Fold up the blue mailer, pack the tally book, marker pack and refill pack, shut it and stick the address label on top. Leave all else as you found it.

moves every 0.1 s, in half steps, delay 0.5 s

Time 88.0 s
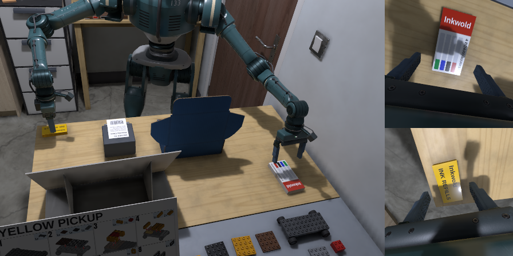C541 R382720486500600500533500406078e359651556 L618716456507597476406499467106e591665543

hold
hold
Le494504498
Le487510494
Le481514492
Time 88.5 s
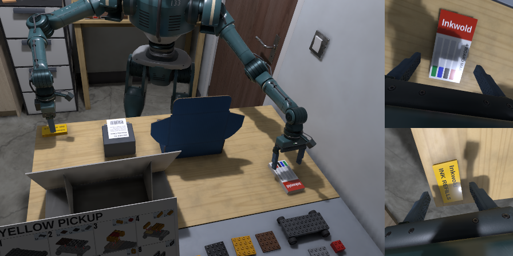C541 R382720486500600500533500406078e359651556 L618720454509597476406500467106e587664538

Le478516489
Le478514489
Le479512491
hold
hold
hold
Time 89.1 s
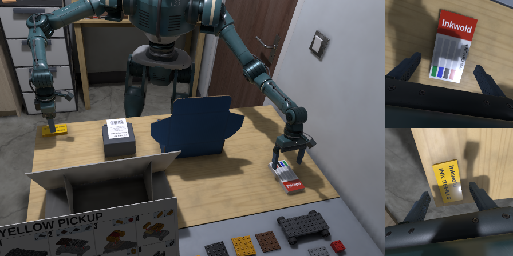C541 R382720486500600500533500406078e359651556 L618720454508597476406500467106e585666537

R501522498 L498526499
R503546500 L498550496
R504552501 L497556495
R503542500 L500542497
R502522501500502500500 L500524500
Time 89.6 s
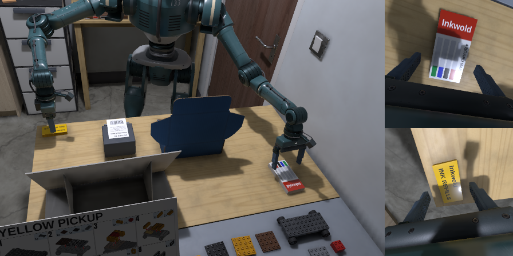C541 R382720486500600500533500406078e359651556 L618720454509597476406500467106e581669536

hold
R501500498
hold
R500500500500498500460 L500500500500500500460
R500500500500500500460 L500500500500500500460
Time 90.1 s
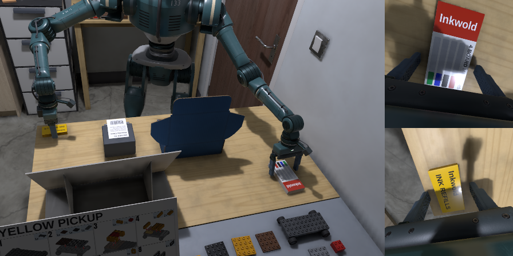C541 R383729486500600500533500406078e361655555 L618730454509597476406500467106e579668534

R500500500500500500460 L500500500500500500460
R500500500500500500465 L500500500500500500468
hold
hold
hold
